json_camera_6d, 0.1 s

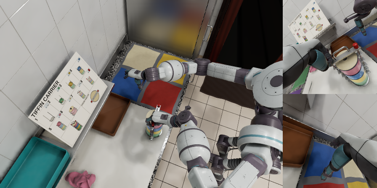R -59 -84 1637, -11 44 89, -76 -62 21, 119, tips 21 -14 152, 30 130 154, 6 130 155. L 81 177 1356, -24 47 85, 92 39 5, 0, tips 24 -55 150, 31 -63 151, 5 -79 157. Base. Camera 1519, 0 -51 -86
{"right": {"position": [-0.059, -0.084, 1.637], "rotation": [-0.643, 0.656, -0.395, -0.759, -0.616, 0.211], "gripper": 0.119, "thumb": [0.021, -0.014, 0.152], "index": [0.030, 0.130, 0.154], "middle": [0.006, 0.130, 0.155]}, "left": {"position": [0.081, 0.177, 1.356], "rotation": [0.313, -0.792, 0.525, 0.918, 0.394, 0.047], "gripper": 0.000, "thumb": [0.024, -0.055, 0.150], "index": [0.031, -0.063, 0.151], "middle": [0.005, -0.079, 0.157]}, "base": [0.000, 0.000, 0.000]}

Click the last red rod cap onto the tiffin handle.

{"right": {"position": [-0.059, -0.084, 1.637], "rotation": [-0.643, 0.656, -0.395, -0.759, -0.616, 0.211], "gripper": 0.119, "thumb": [0.021, -0.014, 0.152], "index": [0.030, 0.130, 0.154], "middle": [0.006, 0.130, 0.155]}, "left": {"position": [0.081, 0.179, 1.358], "rotation": [0.313, -0.792, 0.525, 0.918, 0.394, 0.046], "gripper": 0.000, "thumb": [0.025, -0.073, 0.142], "index": [0.029, -0.053, 0.147], "middle": [0.006, -0.063, 0.150]}, "base": [0.000, 0.000, 0.000]}
